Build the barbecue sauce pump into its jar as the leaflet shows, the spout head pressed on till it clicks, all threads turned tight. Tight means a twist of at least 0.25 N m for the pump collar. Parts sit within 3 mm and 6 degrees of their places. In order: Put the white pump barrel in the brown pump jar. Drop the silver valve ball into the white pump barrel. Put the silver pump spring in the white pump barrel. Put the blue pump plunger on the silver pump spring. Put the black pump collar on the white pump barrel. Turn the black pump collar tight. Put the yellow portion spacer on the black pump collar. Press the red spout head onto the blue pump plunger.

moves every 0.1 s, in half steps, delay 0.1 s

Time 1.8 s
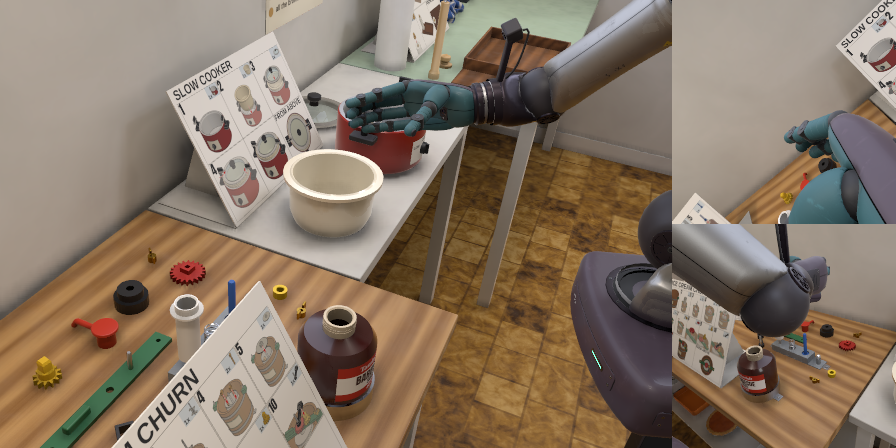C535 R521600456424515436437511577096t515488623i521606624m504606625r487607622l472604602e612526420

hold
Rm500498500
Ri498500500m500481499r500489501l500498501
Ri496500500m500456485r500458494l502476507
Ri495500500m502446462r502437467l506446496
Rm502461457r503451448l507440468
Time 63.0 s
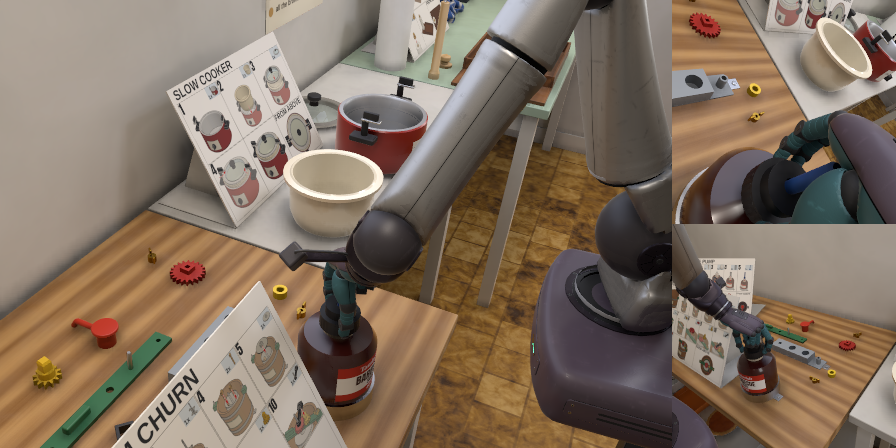C535 R511661423499600500503500600051t516512624i524578625m506577625r490543556l478542551e559538417

R506500499501644498500
R504500498501640498500
R503500500500608497500
hold
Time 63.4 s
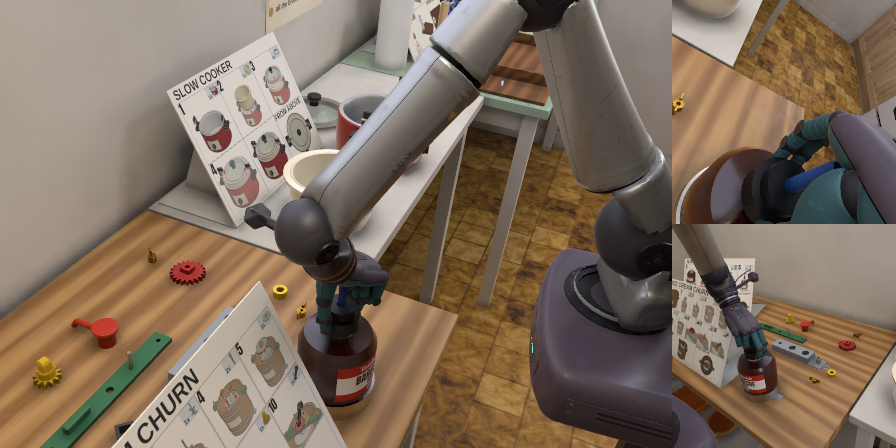C535 R512661423499600501567500575051t516512624i524578625m506578625r490543556l478542551e551543419

R503498500498528499500
hold
hold
hold
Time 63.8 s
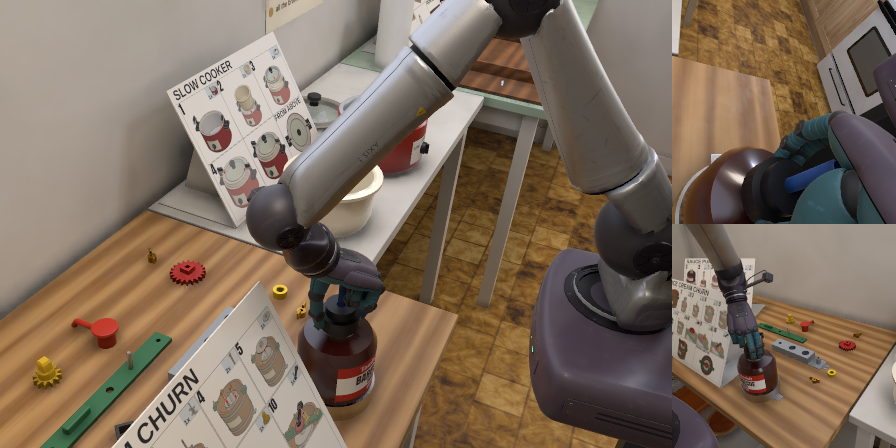C535 R512661423500600500584500554051t516512624i524578625m506578625r490543556l478542551e548545421

Rt500517498i499493500m500494499
Rt500503500i500499500m500499500
Rt500498500i500502500m500502500
Rt500497500i500504500m500504500
R502500501t499494500i500508500m500508500r500499501l500499501
Rt499492500i500508500m500509500r500500503l500500503
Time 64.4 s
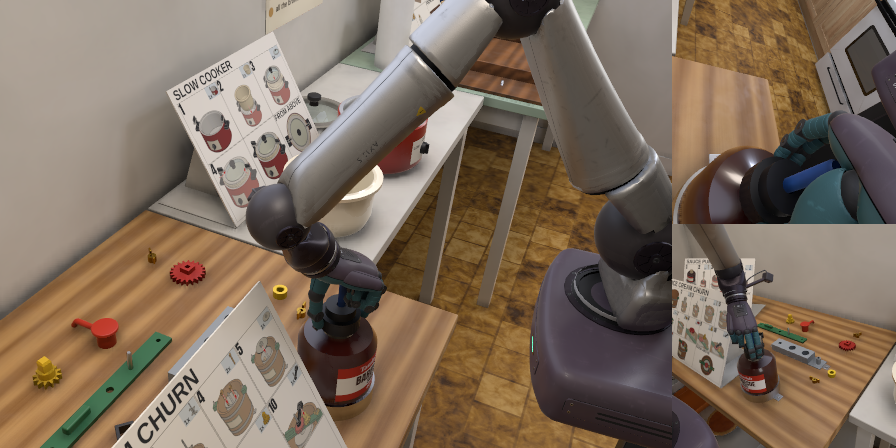C535 R512661423500600500585500553058t517509624i524582625m506581625r490543556l478542551e548546421

Rt499496500m500506500r500498506l500498505
Ri499502500r500499503l500499503
R502498501502484501500r500497504l501498504
R502498504502442501500t500501500r500498503
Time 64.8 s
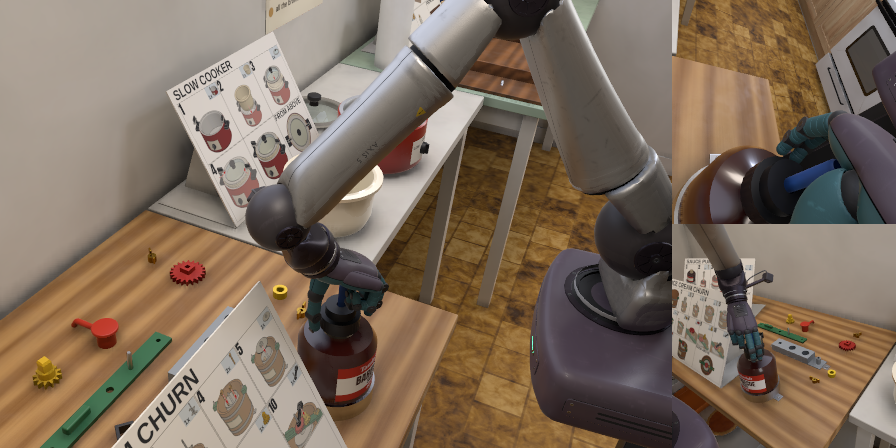C535 R512661423500600500584500554070t515504624i524588625m506589625r490541561l478540556e548546421

R503498502500402500500r500499503l501499503e535474476
R503498502500374500500r500500502
R502498501500362500500
R500498500500358500500r500501501
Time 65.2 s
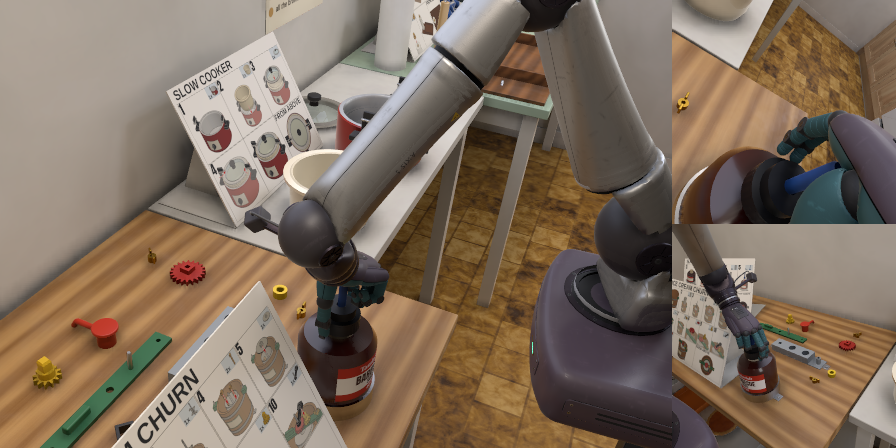C535 R512661423500600500537500593069t515504624i523588625m506589625r490539565l479539559e555541418

R500498500500358500500r500501501
R501498498500358500500
R503498500502360501500
R504498498502368501500
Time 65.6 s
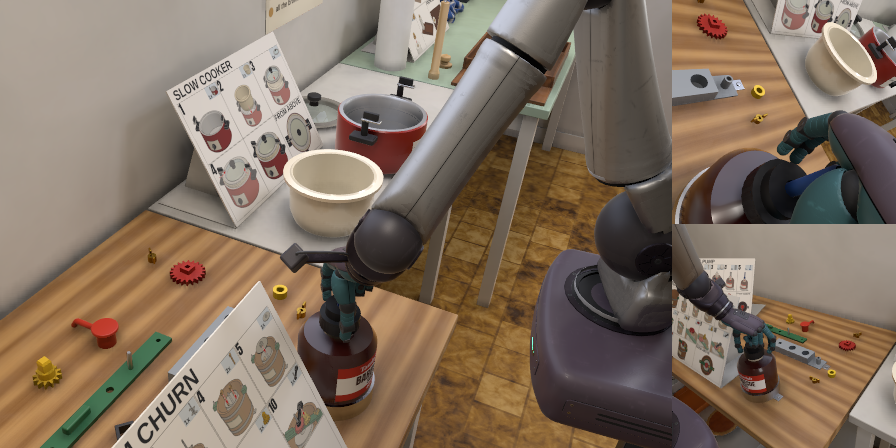C535 R511661424500600500469500595069t515504624i523588625m506589625r490540566l479539559e563536418

R506498499500378500500
R507500498498392499500
R508500499498404499500e540490537
R508500499498412499500
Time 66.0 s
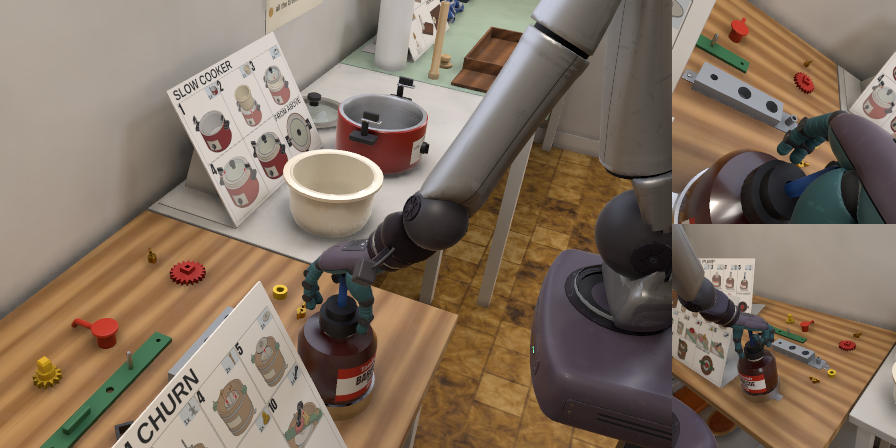C535 R511661423500600500416500555069t515504624i523588625m506589625r490540566l479539559e574531420

R507500500500418500500
R506500502500420500500
R504500501498422499500
R503498502497424500500
